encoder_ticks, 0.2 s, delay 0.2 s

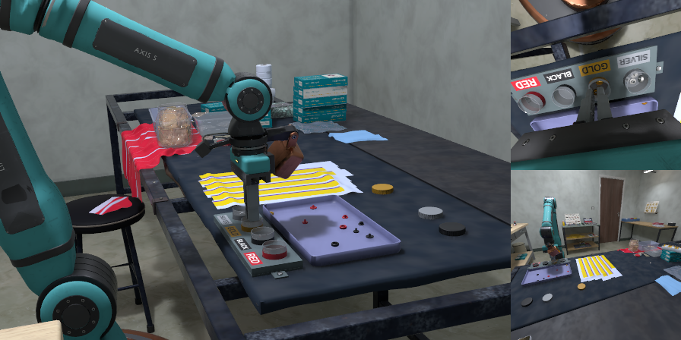R joints 10 -21 139 0 62 -5, 393 -60 50, 0 0 -100, 8 100 0, 7. Camera -7 -1170 464, 33 90 -27, 93 -36 -5
2163,1812,3628,2048,2752,1986,7

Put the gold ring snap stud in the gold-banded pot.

2164,1812,3628,2048,2753,1986,26
